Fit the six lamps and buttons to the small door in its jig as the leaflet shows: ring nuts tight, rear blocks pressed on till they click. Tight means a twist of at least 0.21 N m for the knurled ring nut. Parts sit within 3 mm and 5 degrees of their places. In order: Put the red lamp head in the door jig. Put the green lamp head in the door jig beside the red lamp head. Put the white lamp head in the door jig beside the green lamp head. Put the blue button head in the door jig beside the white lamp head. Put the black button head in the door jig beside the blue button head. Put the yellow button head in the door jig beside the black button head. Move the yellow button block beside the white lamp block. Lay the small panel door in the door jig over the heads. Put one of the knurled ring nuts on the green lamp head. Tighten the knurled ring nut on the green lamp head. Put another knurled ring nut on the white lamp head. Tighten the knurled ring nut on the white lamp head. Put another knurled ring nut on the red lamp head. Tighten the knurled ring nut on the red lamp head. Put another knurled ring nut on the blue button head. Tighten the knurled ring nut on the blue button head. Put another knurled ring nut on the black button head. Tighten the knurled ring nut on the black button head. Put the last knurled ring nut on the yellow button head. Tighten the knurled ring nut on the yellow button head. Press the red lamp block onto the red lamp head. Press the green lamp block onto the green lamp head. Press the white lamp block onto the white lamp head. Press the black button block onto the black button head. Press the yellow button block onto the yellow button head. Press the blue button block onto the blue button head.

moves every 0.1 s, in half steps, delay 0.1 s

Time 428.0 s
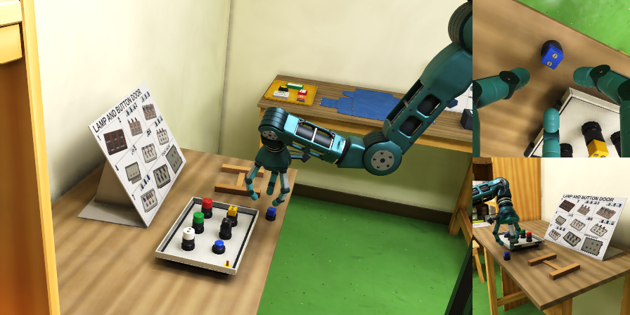C525 R536656530497600498463497407050t500467653i529517653m472516652e596607506

R514520502501510496500
hold
hold
hold
hold
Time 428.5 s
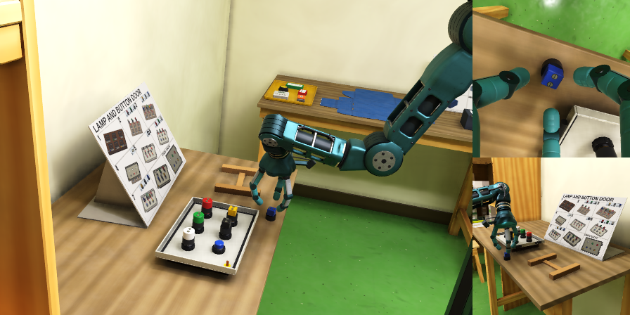C525 R539660531499600500457499410050t500467653i529517653m472516652e597608506

hold
R500514500501500499500t500505500i495497500m504498500
R501528499
R501534499t500505500i495497500m504498500
R501536499t500505500i495497500m504498500
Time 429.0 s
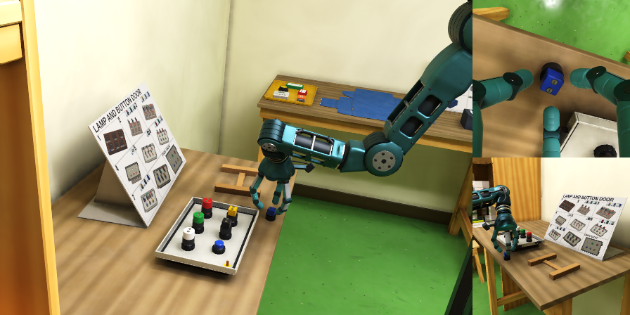C525 R539664531500600500457500410042t500471653i525515653m475515652e597608506

R500532500t500505500i495497500m504498500
R500526500t500505500i495497500m504498500
R500514500t500505500i495497500m504498500
R500504500500500500500t500505500i495497500m504498500
Rt500505500i495497500m504498500
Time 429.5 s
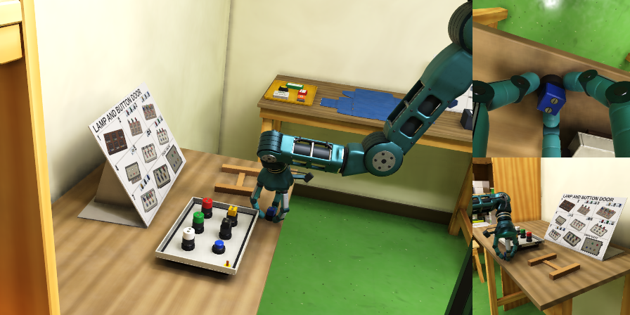C525 R539670530500600500457500410028t500478653i519511653m480512652e597607506

R499500501t500500499i499500499m504498500
R499494501t500506498i493496497m506497498
R499486501t500516492i479488488m518490489
R500474500t500526487i469482479m528484480
R501466499t500528484i466480474m532482476
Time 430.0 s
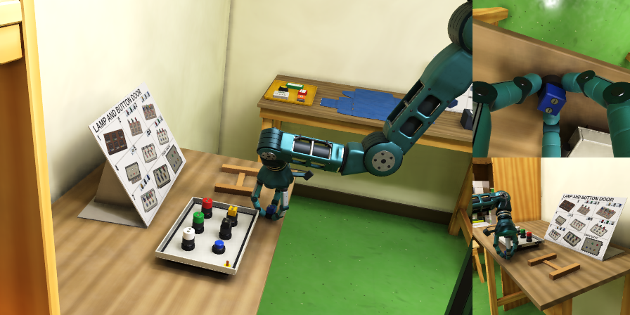C525 R539668531500600500457500410023t500480652i518510653m483510652e596607506

R501464499m531482478
R500466500t500522488i472484481m525486484
R500478500t500519490i475485485m522487487
hold
R500500500i475485484
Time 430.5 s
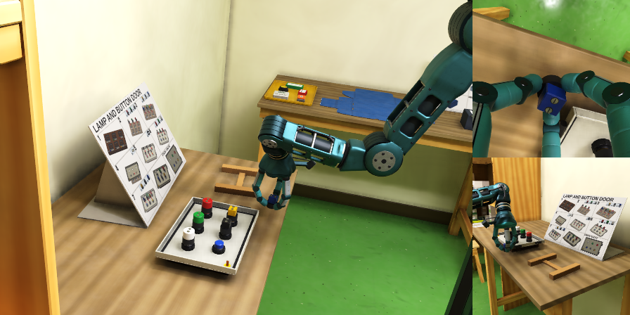C525 R539660530500600500457500410022t500481652i517510653m483510652e596607506

hold
R499496499500498500500
R494480495500490500500
R487464485499478501500
R466458466499452504500
R450462448502428507500
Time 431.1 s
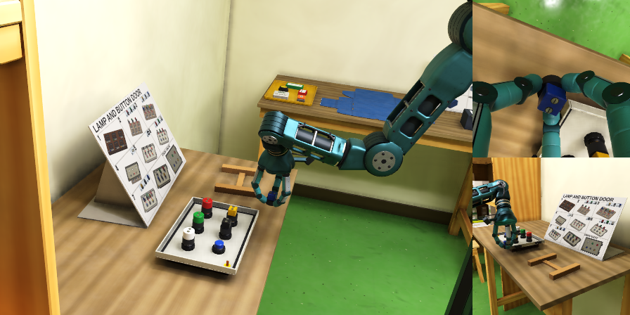C525 R537656529500600500464500407022t500481652i517510653m483510652e596607505

R444470437502416507500t500521489i474484483m524486485
R442480430502410507500t500523487i471482479m527485482
R439486427503408508500t500526485i468481476m529483479
R442490425503410508500t500527484i467480474m531482477
R440490418503412506500i467480475
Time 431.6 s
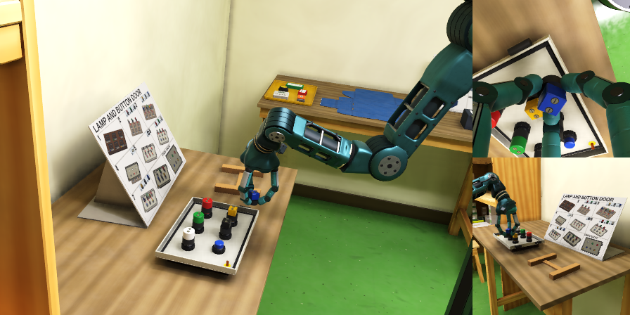C525 R522649512495600499540502408022t500481652i517510652m483510652e596608500

R441492410504418504500i467480475
R445494406504428501500
R452500407503442497500
R464510418501458493500
R478520436501472490500
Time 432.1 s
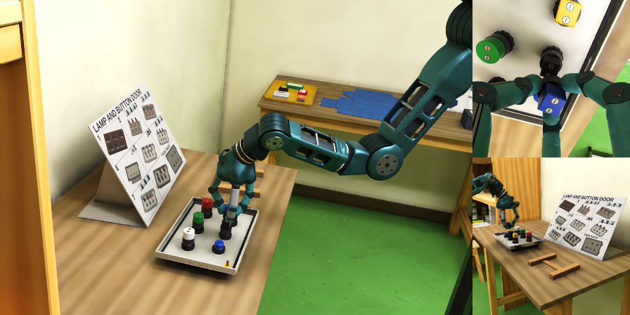C525 R507647488495600500590505458022t500481652i517510652m483510651e590604493

R489528462501484493500
R496530483498492496500
R500520494t500524486i470481478m528484480
Rt500519490i476485484m522487486
Ri476485484
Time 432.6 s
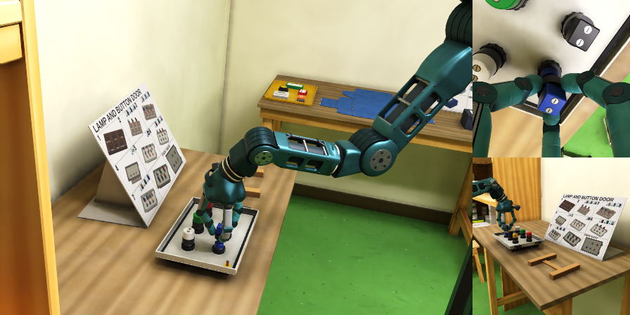C525 R504653478501600500596499472022t500481652i517510652m483510651e584600490

Ri476485484
Ri476485484
R499506499504502501500i476484484
R497512497507504501500i476484484
R497514497i476484484
R499514499i476484484
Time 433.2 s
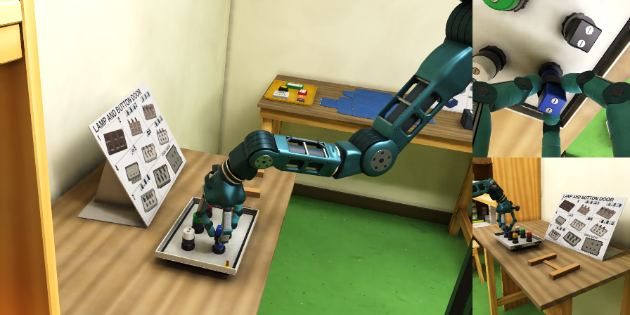C525 R504655478500600502595500470022t500481652i517510652m483510652e584600489

R500516500i476484484
R501514501i476484484
R501512501i476484484
R501516501t500522488i473483481m525485483
R499514499t500523487i472482480m527485482
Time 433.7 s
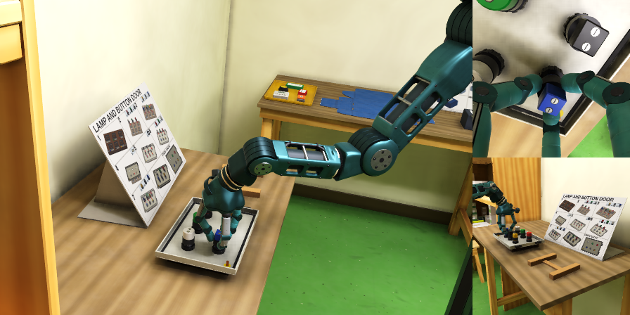C525 R504658478500600503595501470022t500481652i517510652m483510652e584600489

R500512500t500524487i470481479m528484481
R501512499t500526485i467479475m531482478
Ri467479475
Ri468479475
Ri468480475
R500510500i468480476
R500502500i468480476
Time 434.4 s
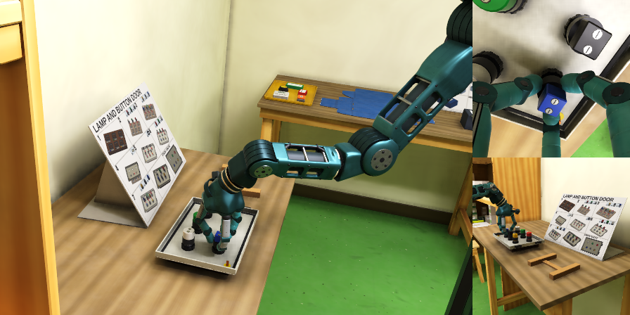C525 R504659478499600503595501470022t500481652i517510652m483510651e584600489

R501496499i468480476
R501494499i468480476
Ri468479476
Ri468479476
Ri468479475
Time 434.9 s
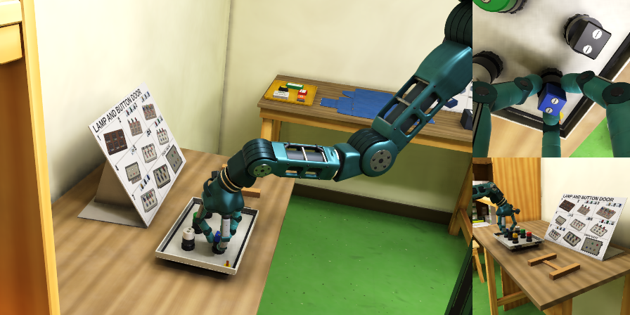C525 R504659478500600503595501470022t500481652i517510652m483510651e584600489

Rt500521489i475484483m524486485
Rt500507497i491494496m509495496
R500496500500502500500t500499500i501500500m499500500
R500496500t500499500
R500494500500500500500t500499500i501501500m499501500
R500490500t500499499i501501499m499501499
R500484500t500495499i505503499m495503499
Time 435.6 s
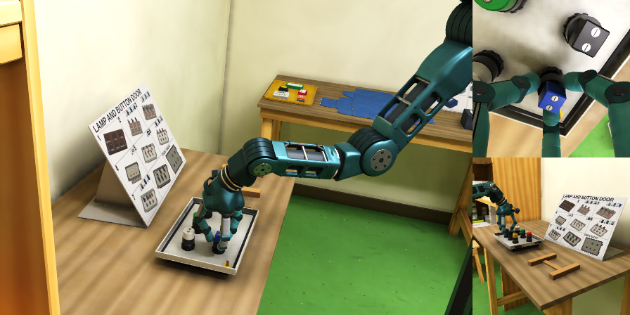C525 R504658478500600503595501470027t500478653i520511653m481511652e584600489

R500476500t500488500i510506499m490506500
R500470500t500490501i509505500m491505501
R503458500
R506446500t500498500i502501500
R519428503
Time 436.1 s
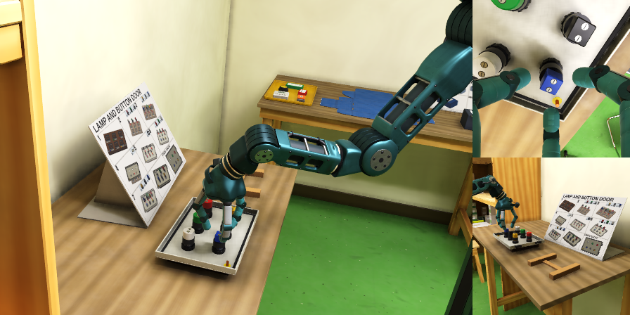C525 R504649478500600503595501470049t500467653i529517652m472516652e584600489

R534414507
R544420508
R544434508
R537450507
R527464506
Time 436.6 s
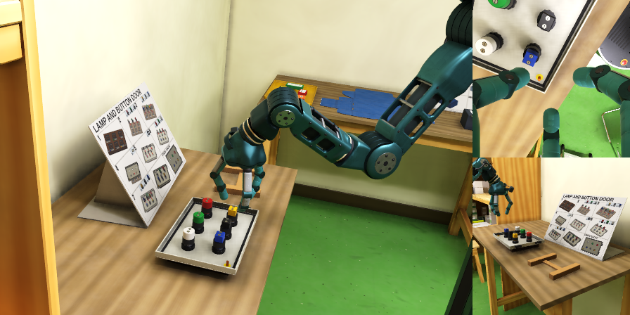C525 R513629480499600503595501470050t500467652i529517652m472516652e587601489

R513482504
hold
R500500500
hold
hold
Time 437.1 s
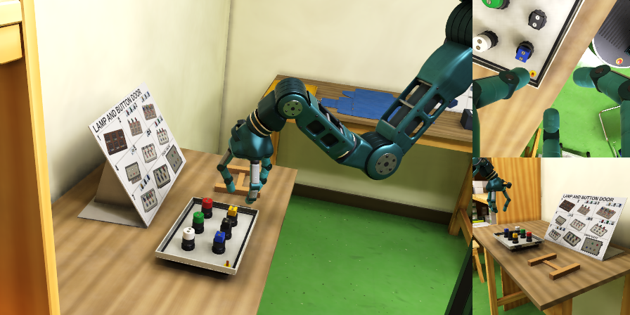C525 R516626480500600503595501470050t500467652i529517652m472516652e587602489

hold
hold
hold
hold
hold
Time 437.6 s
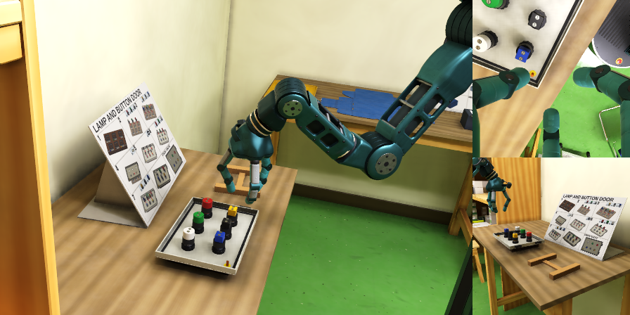C525 R516626480500600503595500470050t500467652i529517652m472516652e587602489

done
